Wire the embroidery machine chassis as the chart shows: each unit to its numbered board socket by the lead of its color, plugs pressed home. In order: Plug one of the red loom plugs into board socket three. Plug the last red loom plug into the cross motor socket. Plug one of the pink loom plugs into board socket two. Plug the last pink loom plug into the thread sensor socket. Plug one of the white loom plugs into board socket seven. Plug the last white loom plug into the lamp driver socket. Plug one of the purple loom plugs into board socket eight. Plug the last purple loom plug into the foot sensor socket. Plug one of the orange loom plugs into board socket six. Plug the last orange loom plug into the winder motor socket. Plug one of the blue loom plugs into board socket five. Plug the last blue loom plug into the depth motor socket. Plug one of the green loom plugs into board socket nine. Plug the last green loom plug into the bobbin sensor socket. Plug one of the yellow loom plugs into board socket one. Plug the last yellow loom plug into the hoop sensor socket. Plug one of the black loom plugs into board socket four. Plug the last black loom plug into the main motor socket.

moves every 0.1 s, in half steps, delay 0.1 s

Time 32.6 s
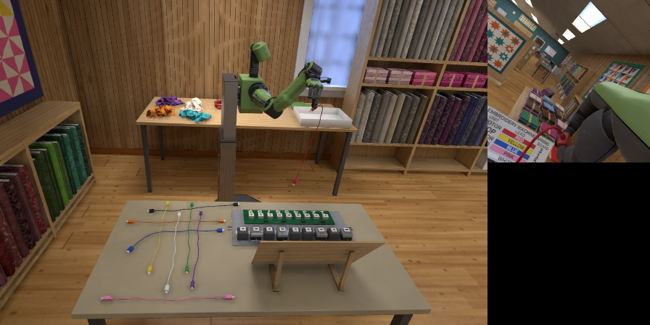C528 R580591556488586450493449414005t515533624i515561625m507545563r490544556e546618627

B554497450
B546498457
R499500501 B537498467
B529499475
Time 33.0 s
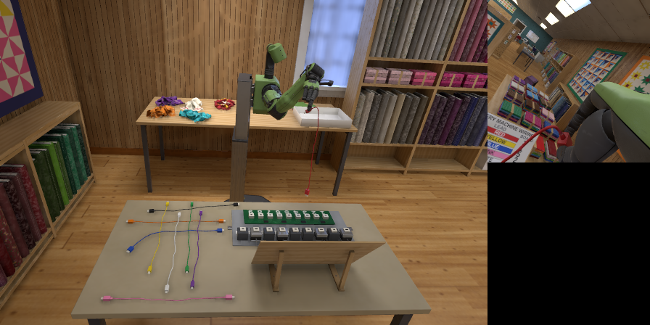C528 R572592547480586452479449417005t515533624i515561625m507545563r490544556e550618624

B519499484
R500500503 B508499493
hold
hold
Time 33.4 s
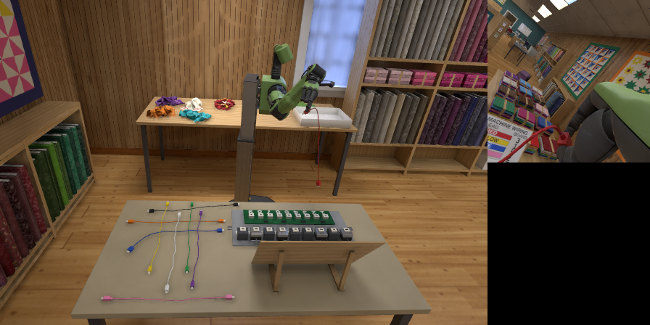C528 R571592546478586453476449418005t515533624i515561625m507545563r490544556e552618623

R496498501
hold
hold
hold
